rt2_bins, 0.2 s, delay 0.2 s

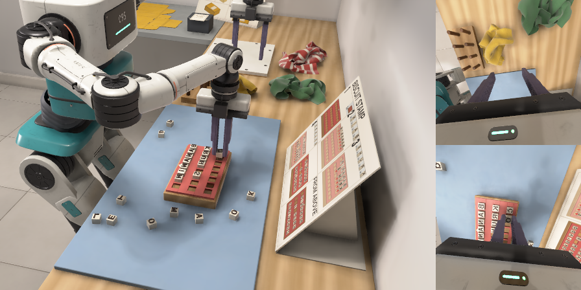R 469 -162 71, 0 0 -100, 100 -1 0, 17. L 481 227 204, 0 0 -100, 100 -2 0, 77. Base. Camera 602 -1035 664, -13 83 -55, 98 19 5

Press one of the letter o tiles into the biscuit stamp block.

0 128 128 125 128 128 128 255 128 128 128 128 128 128 102 128 128 128
